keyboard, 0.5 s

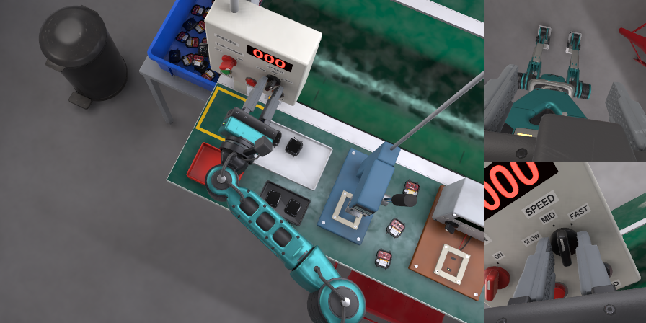R 59 867 349, 43 0 90, 85 34 -40, 26. L -240 670 -128, 0 100 0, 94 0 33, 94. Camera 1964, 1 97 23, 100 -1 0

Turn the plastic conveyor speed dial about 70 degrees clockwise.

R> a10 s20 z32
